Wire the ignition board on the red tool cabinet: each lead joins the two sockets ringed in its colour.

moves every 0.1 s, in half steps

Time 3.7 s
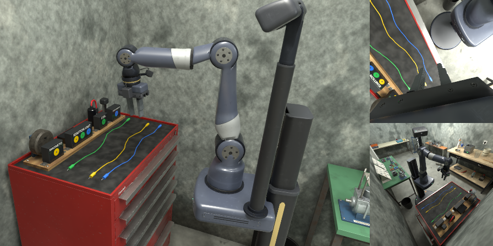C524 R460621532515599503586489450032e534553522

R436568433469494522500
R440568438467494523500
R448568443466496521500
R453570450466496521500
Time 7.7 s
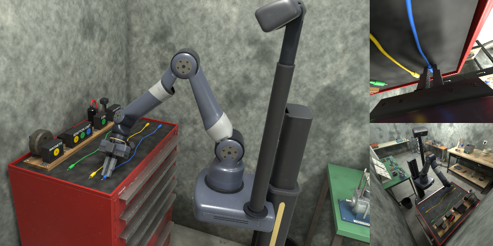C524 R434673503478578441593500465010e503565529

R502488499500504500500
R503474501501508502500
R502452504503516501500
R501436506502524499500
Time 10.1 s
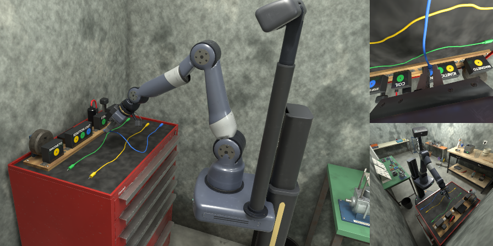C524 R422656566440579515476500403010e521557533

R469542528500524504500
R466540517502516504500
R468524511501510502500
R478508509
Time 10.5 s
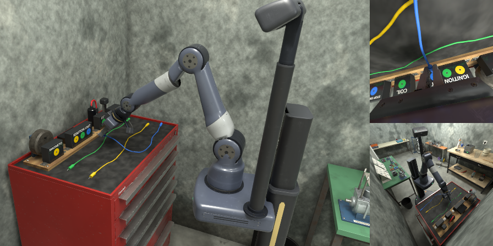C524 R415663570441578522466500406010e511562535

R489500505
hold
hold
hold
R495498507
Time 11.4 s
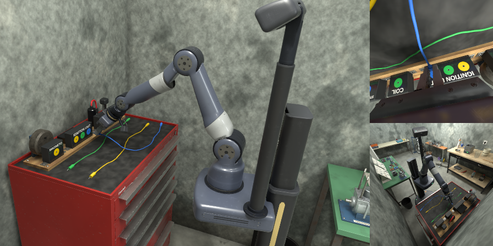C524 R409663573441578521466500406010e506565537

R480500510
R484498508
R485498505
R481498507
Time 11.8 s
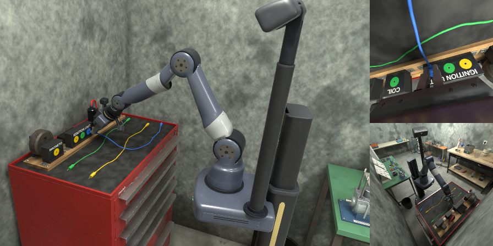C524 R405663575441578522466500406010e503567539

R479498508
R478498511
R477498512
R478498511
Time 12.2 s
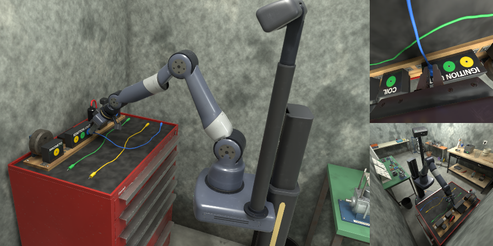C524 R402663576442579521466500406010e501569539

hold
R491498504
R497498504
R501498502
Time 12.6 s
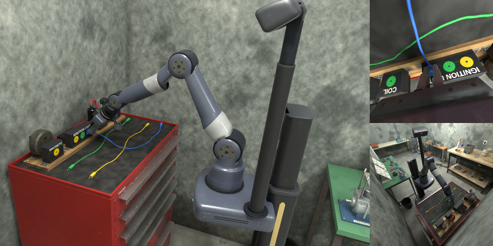C524 R402663576441578521466500406010e501569539

R503498501
R504498500
hold
hold
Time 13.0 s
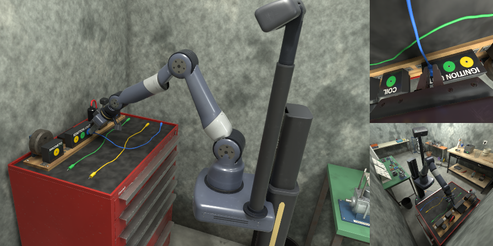C524 R402663576441578522466500406010e501568539

hold
R503498501500500500522
hold
hold
R503498501
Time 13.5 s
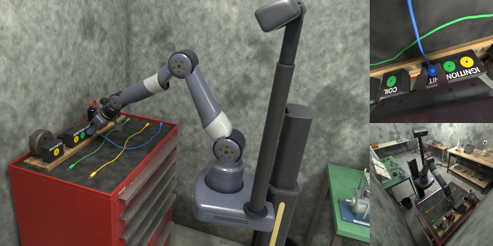C524 R403663576441578522466500406029e502568539

hold
hold
R504496498
R506488499500504500500
R510478497500506500500
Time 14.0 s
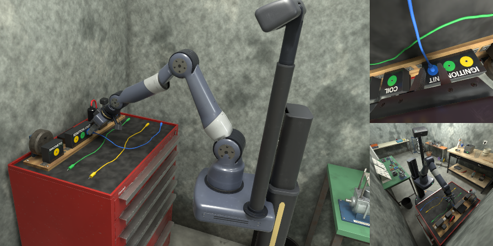C524 R403662576441578522465500406032e502568539

R519458497500512500500
R529442504500520500500
R537444522500528500500
R542456544500532500500
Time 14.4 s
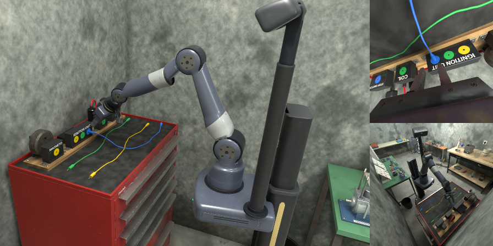C524 R409652577445578530452500412032e509563536

R540472563500534500500
R538484573500536500500
R536494578500536500500
R536498582500534500500
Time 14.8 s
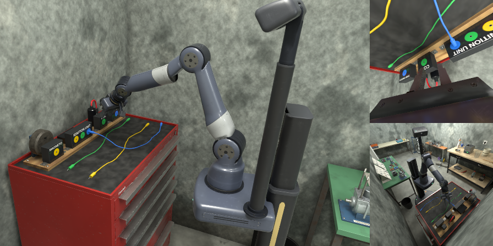C524 R416648590453578542433500426032e512562538

R535502585500534500500
R536504587500536500500
R534504588502536499500
R534506583502534499500
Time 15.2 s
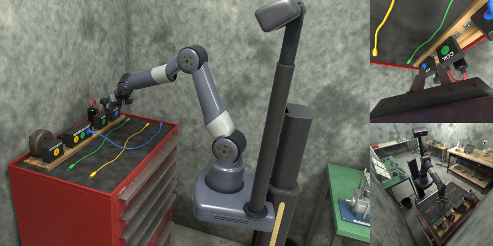C524 R425649611468578554414500449032e509565544

R534510582501534502500
R534514579501536502500
R533520575500536500500
R528526571500534500500
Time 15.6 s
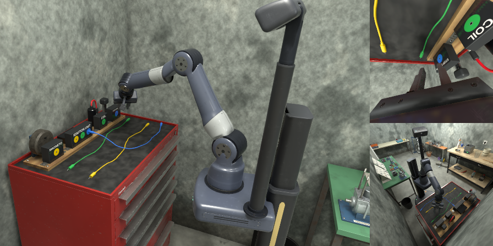C524 R432652629483578561403500474032e505570551

R523536556502530499500
R517544539502526499500
R510538520500518500500
R504526504500510500500
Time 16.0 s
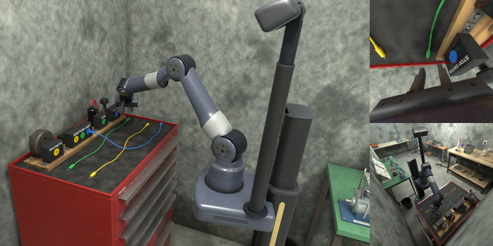C524 R435661638496578563400500493032e499577557

hold
R501502497
hold
hold
R501506502500496500500
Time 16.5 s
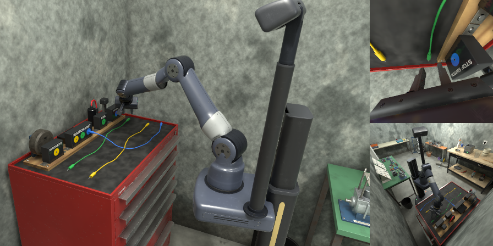C524 R435663638497578563400500495032e499578558

R503514505500492500500
R504526507500490500500
R504532507501490502500
R503530505
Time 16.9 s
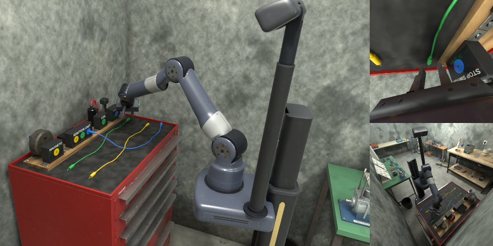C524 R435668639492577563401500488032e498579559

R502526504500498500500
R501524502
R501518502
R503510501
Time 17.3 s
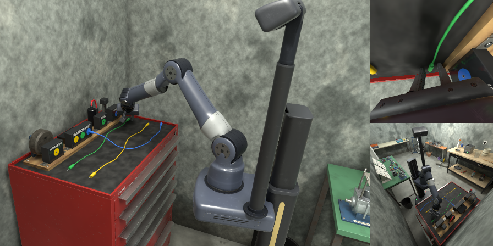C524 R435673640492577563401500487032e497581561

hold
hold
R502498499500500500468
hold
hold
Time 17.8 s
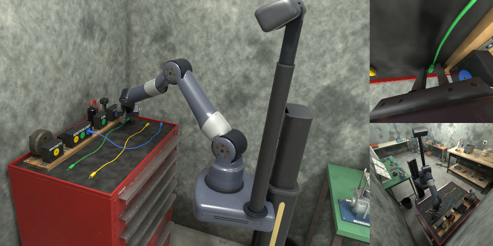C524 R435674640492577563401500487022e497582561

hold
hold
hold
hold
hold
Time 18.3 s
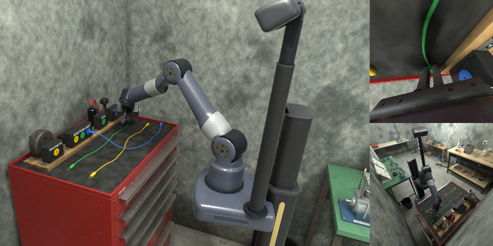C524 R435674640492577563401500487011e497582561

R505488497500498500500
R512476496500494500500
R521454492498488501500
R526434485497484499500
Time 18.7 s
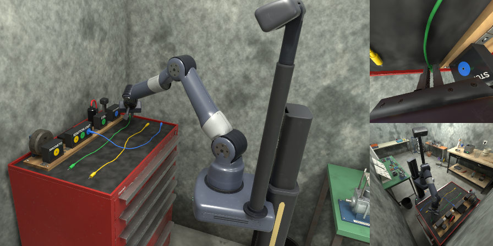C524 R438667639488578562402500481011e501577560

R526428472497476499500
R521436461497468499500
R513452449497464499500
R503470443497464499500
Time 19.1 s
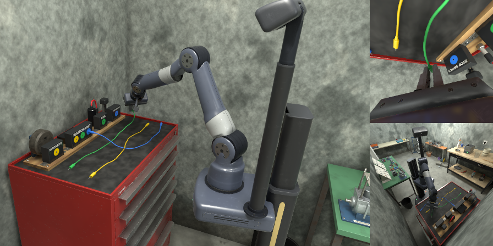C524 R442655630474579556409500458011e512566552

R494482438500464500500
R490490436500464500500
R490496436500464500500
R490496436500464500500
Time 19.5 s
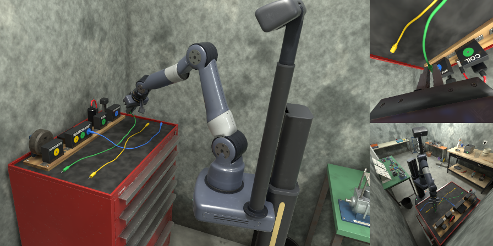C524 R439653616460579547424500435011e518561546

R490496436500462500500
R489498436500462500500
R488502439500464500500
R485510443500464500500
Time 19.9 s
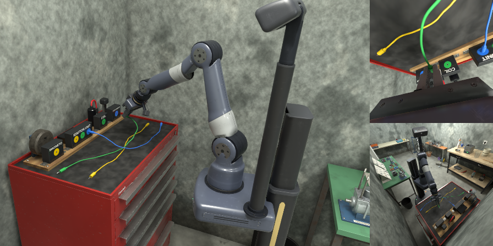C524 R436653602449579534445500417011e522558542

R481522452500464500500
R476536465501468502500
R468542489501478502500
R465542506501486502500
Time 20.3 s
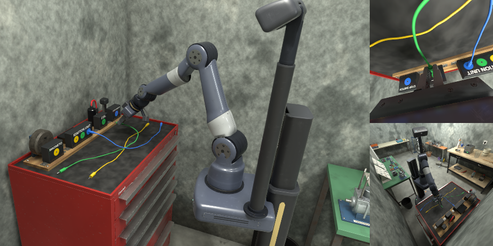C524 R430661597442578524463500407011e518561544

R468526511
R476508510501498502500
R487500504
hold
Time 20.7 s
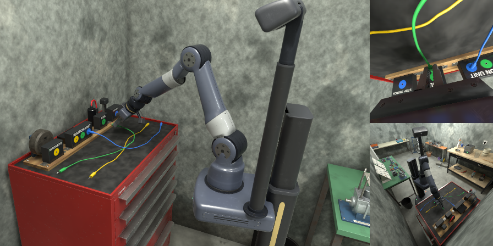C524 R426664598441578523465500406011e513564548

hold
hold
hold
R495498507
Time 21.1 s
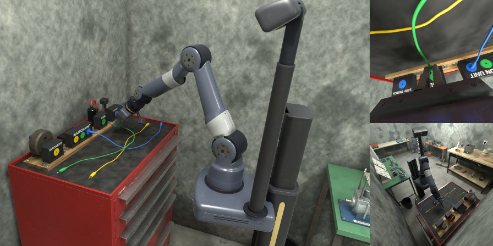C524 R425663599441578523465500406011e513564548

R487496513
R478496515
R474498515
R476498514
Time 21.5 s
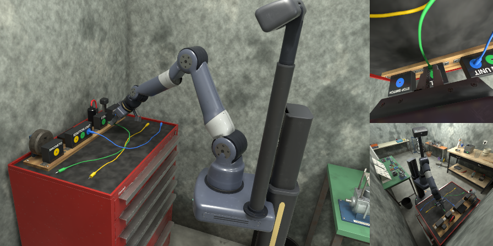C524 R420663602441578523465500407011e510566550

R480498510
R483498506
R485498505
R483498506
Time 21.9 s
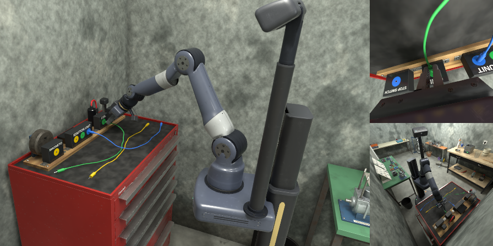C524 R417663604441578523465500407011e508568551

R479498508
R478498509
R478498509
hold
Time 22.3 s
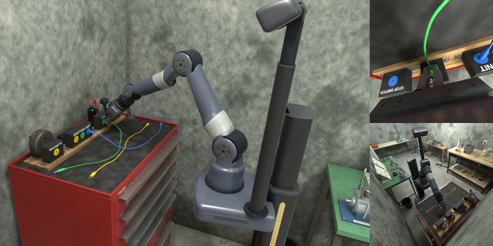C524 R414663605442579522465500406011e505570552

hold
R493498504
R499498503
R503498501
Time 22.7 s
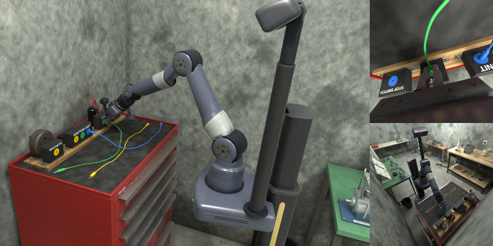C524 R414663605442578522465500406011e505570552

R504498500
hold
R504496500
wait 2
R504496500500500500521
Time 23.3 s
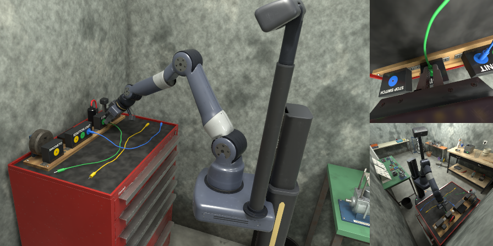C524 R414663605441578522465500406011e506570552

hold
hold
R504498498
hold
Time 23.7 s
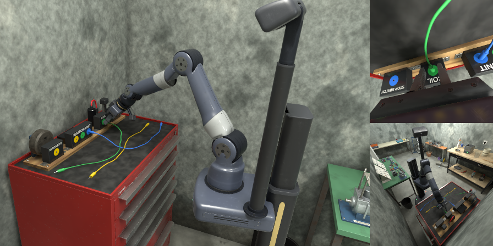C524 R414663605441578522465500406032e506569552

R502500499
R504494498500498500500
R508482498500496500500
R515462490498490501500
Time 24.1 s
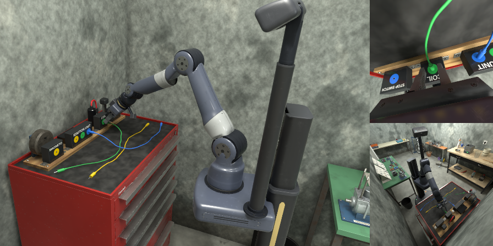C524 R415660604441578521467500406032e507569552

R522442476498482501500
R516438452500474500500
R502448423500468500500
R487468402500466500500
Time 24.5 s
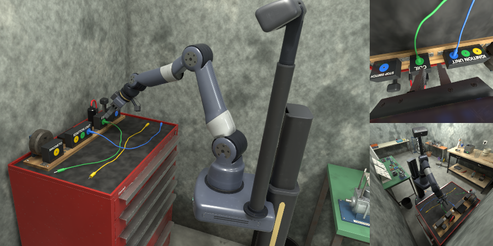C524 R417649591437578508487500401032e514563546

R475484392500466500500
R469496388500468500500
R467502389500468500500
R467502389500468500500
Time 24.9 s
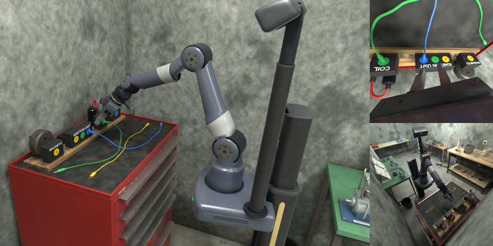C524 R410648567437578493512500401032e513561540

R468502391498470501500
R469504393498470501500
R468504391500470500500
R468504391500470500500
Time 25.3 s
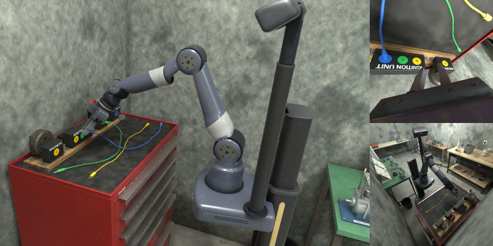C524 R402649543441578479534500406032e509563535

R468508395498470501500
R469514397498468501500
R470520399500468500500
R476530411500468500500
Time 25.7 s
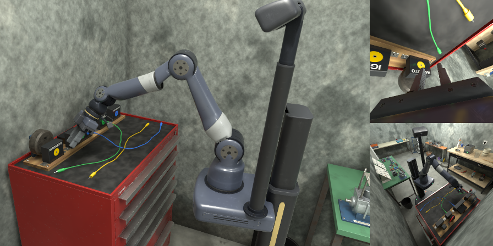C524 R396652523446578467552500415032e501567530

R480544427500470500500
R489546454498476501500
R495536480498486501500
R501522497500492500500
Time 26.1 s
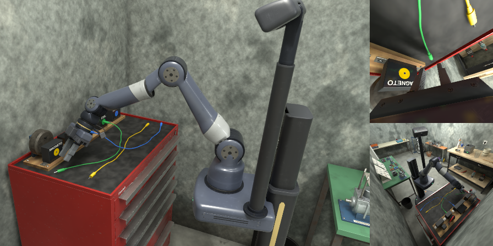C524 R392662512453578458567500426032e492573528

R503508501
hold
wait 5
R503496501
hold
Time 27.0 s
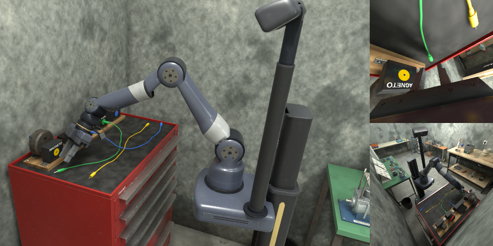C524 R392663512454578458568500426032e492574528

hold
hold
R500506500
R498514496
R496526491
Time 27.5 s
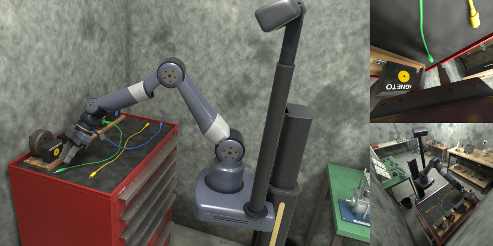C524 R392664512454578458568500426032e491575528

R493532490
R493532490500502500500
R496528491
R499522494
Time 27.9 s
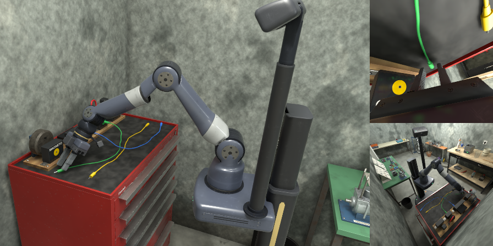C524 R390670510454578458567500426032e487578527

R499514498
R500506500
hold
hold
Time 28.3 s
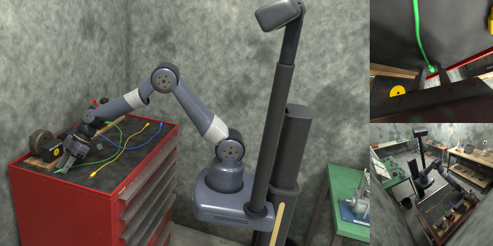C524 R390673509453578458567500426032e486579527

R503498501498500501468
hold
R503498501500500500500
hold
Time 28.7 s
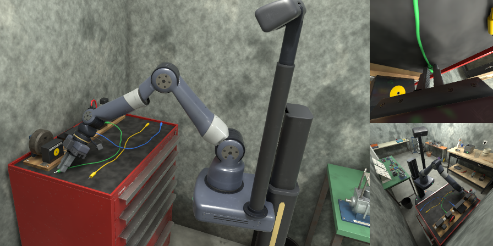C524 R390673509453578458567500426011e486579527

hold
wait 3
R504488500500502500500
R509472500502506499500
R515450499502512499500
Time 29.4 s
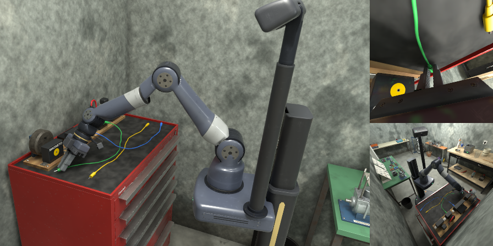C524 R390671509453578459565500424011e488578526

R521432501502520499500
R530430516503528496500
R537436533503532496500
R537454548501534497500
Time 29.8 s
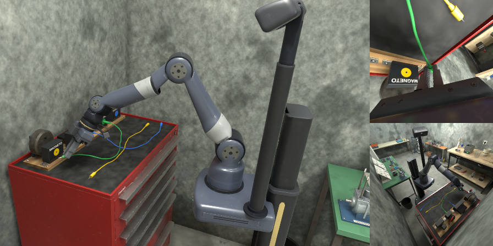C524 R396657513447580470550500413011e500567524

R540470558499536498500
R542484566500538500500
R542490571502538499500
R540496572502536499500
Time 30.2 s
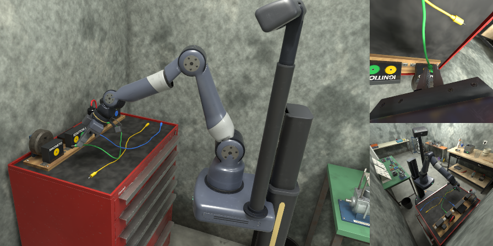C524 R404653524442580483527500404011e510561526

R541496574500536500500
R541498574500536500500
R538498573500536500500
R535502570501536502500
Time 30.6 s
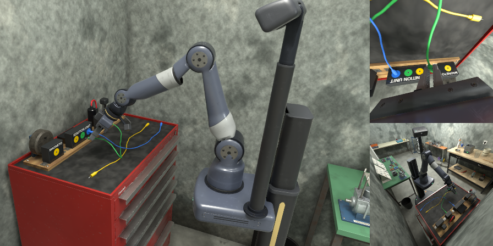C524 R413653542440580502497500400011e517558528

R532508569501536502500
R521522561501536502500
R507536550502532504500
R486544534502522504500
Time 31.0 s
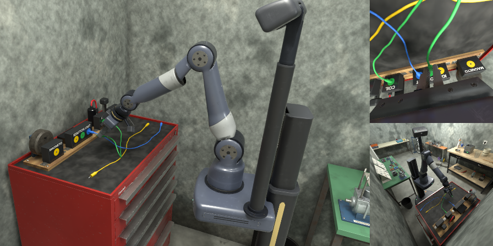C524 R418657555441579518471500404011e516558529

R470542521500514504500
R469526513
R476510510501502502500
R487498506
